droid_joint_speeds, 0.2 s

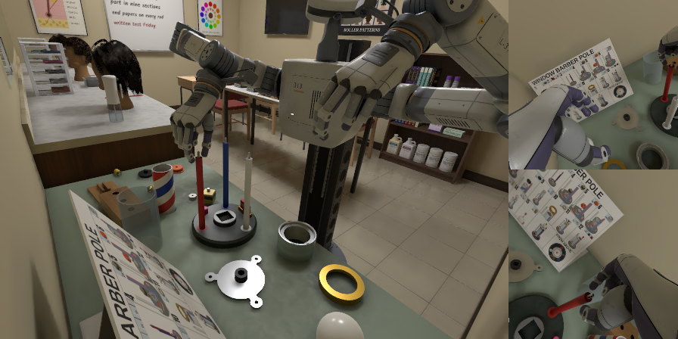R joints 114 23 -105 97 77 -65 71, 592 -10 232, 1 2 -100, 98 17 1, 15, tips 15 25 124, 16 68 125, 6 43 74, -10 40 66, -22 39 59. L joints 103 67 -69 107 95 -81 37, 517 271 350, -4 -24 -97, -98 19 0, 55, tips 15 -11 125, 23 -80 126, 6 -82 125, -10 -40 66, -21 -39 60. Torso joints 573. Base. Camera 932 446 470, -69 -58 -44, -66 75 5

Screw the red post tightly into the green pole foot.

[0.09, 0.38, 0.07, 0.17, 0.16, 0.07, -0.50, 0.84, 0.000, 0.000, 0.000, 0.000, 0.000, 0.000, 0.000, 0.000, 0.000, 0.000, 0.000, 0.000, 0.000, 0.000, 0.000, -0.11, -0.10, -0.25, 0.31, 0.06, 0.65, 0.66, 0.63, 0.000, -0.031, -0.001, -0.001, 0.045, 0.000, 0.000, 0.040, 0.000, 0.000, 0.000, 0.000, 0.000, 0.000, 0.000, 0.002, 0.000, 0.000, 0.00]
